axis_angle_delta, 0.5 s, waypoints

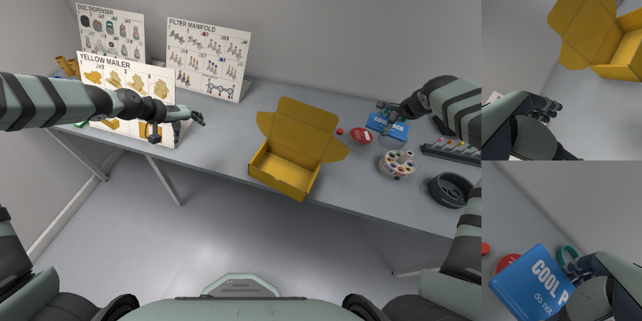R 635 -510 954, 0 0 -100, 86 -52 0, 78, tips 13 -10 103, 17 81 106, 3 80 105, -11 80 102. L 563 160 997, 9 -10 -99, -63 76 -14, 81, tips 13 10 103, 18 -89 104, 3 -89 105, -10 -90 102. Base. Head 0 55. Camera 127 0 1466, 57 0 -82, 0 -100 0

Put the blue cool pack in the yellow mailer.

right position: -3.7 1.8 0.0; rotation: 0.05 0.07 1.00 2.5; gripper: 6.3; thumb: -0.2 1.8 0.4; index: 0.0 -0.7 0.1; middle: 0.0 -0.9 0.0; ring: 0.1 -0.2 0.0
left position: 0.1 -0.1 -0.1; rotation: 0.27 0.88 -0.39 0.1; gripper: 8.0; thumb: 0.0 0.0 0.0; index: 0.0 0.0 0.0; middle: 0.0 0.0 0.0; ring: 0.0 0.0 0.0
base: 0.0 0.0 0.0
head: 0.0 -0.1
